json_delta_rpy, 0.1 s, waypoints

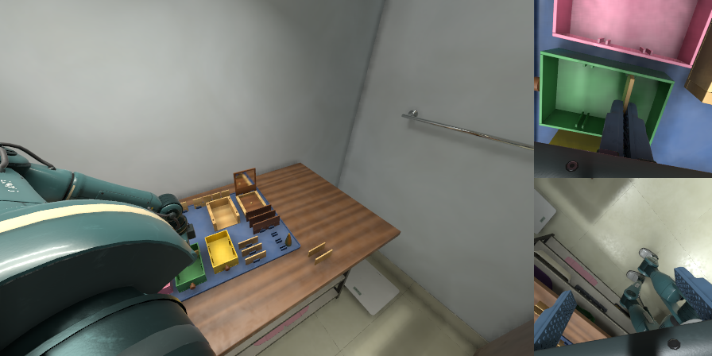R 370 -278 420, -1 -1 -100, -76 -65 1, 110. L 223 512 55, 0 -1 -100, 41 91 0, 3. Base. Head 40 34. Camera 97 57 623, 63 53 -56, 64 -77 0

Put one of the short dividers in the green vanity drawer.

{"right": {"position": {"x": 0.5, "y": -0.1, "z": -0.5}, "rotation": {"roll": 0.0, "pitch": 0.0, "yaw": 0.6}}, "left": {"position": {"x": 0.1, "y": -0.2, "z": -6.7}, "grip": 0.00}, "base": {"forward": 0.4, "left": -0.1, "turn_left": 0.0}, "head": {"pan": 0.4, "tilt": 0.6}}
